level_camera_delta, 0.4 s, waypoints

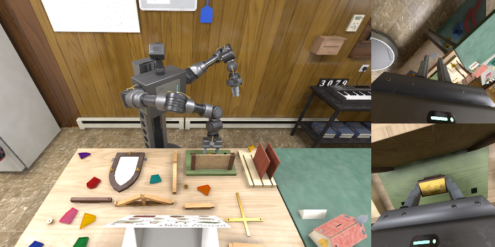R 165 821 718, -3 97 -25, -100 -4 -1, 59. L 387 629 1155, 22 91 -35, 56 -41 -72, 21. Base. Camera 882, 1 62 79, 100 -1 0

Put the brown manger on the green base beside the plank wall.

R498504497508500496490 L500500500 B500500500
